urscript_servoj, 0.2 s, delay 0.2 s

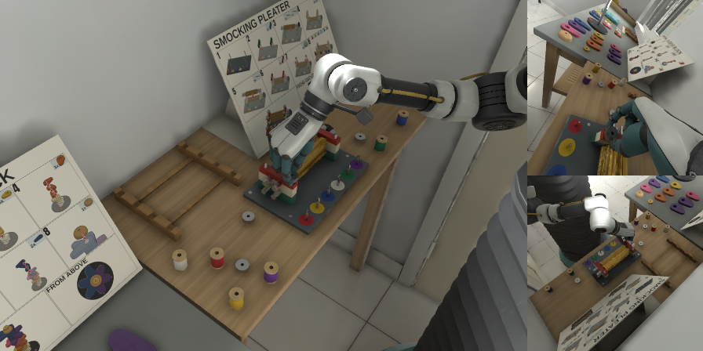R joints 4 33 103 53 -71 -31, 446 -327 98, 0 0 -100, 80 60 0, 5, tips 4 32 125, 27 59 126, 7 45 70, -10 41 62, -21 40 56. Torso joints 408. Base. Camera 539 357 789, -4 -70 -71, -100 2 3
servoj([0.0673, 0.5762, 1.7905, 0.9174, -1.2470, -0.5364])
rq_move(241)
set_thumb([0.004, 0.032, 0.125])
set_index([0.027, 0.059, 0.126])
set_middle([0.007, 0.045, 0.070])
set_ring([-0.010, 0.041, 0.062])
set_little([-0.021, 0.040, 0.056])
set_torso([0.408])
set_base([0.000, 0.000, 0.0000])

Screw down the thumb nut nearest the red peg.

servoj([0.0659, 0.5763, 1.7915, 0.9155, -1.2473, -0.5352])
rq_move(255)
set_thumb([0.018, 0.044, 0.121])
set_index([0.019, 0.047, 0.120])
set_middle([0.007, 0.045, 0.069])
set_ring([-0.010, 0.041, 0.061])
set_base([0.000, 0.000, -0.0002])
